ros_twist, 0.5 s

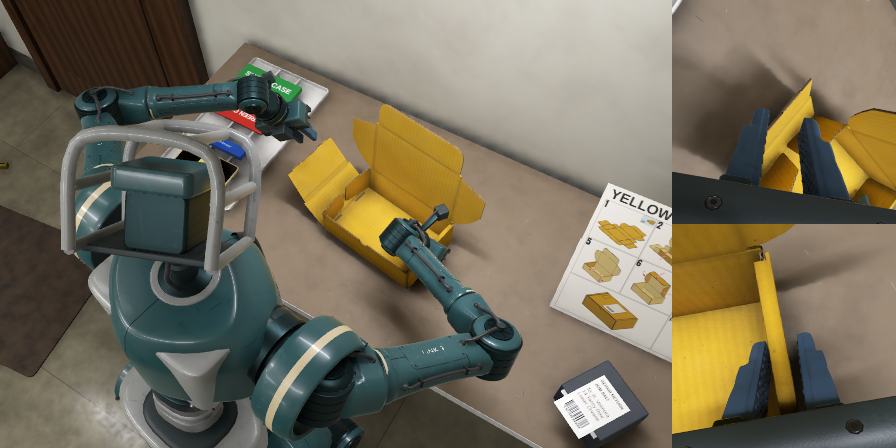R 523 -121 34, 53 -11 -84, -1 -99 13, 22. L 516 244 153, 44 -20 -88, 47 -78 41, 24. Base. Camera -171 -498 1366, 39 37 -84, 65 -76 -4

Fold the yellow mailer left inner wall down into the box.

right_twist: {linear: {x: 0.000, y: 0.000, z: 0.001}, angular: {x: 0.00, y: 0.00, z: 0.00}}
right_gripper: {position: 0.022}
left_twist: {linear: {x: 0.010, y: 0.054, z: -0.008}, angular: {x: 0.10, y: -0.37, z: -0.55}}
left_gripper: {position: 0.024}
cmd_vel: {linear: {x: 0.000, y: 0.000}, angular: {z: 0.000}}
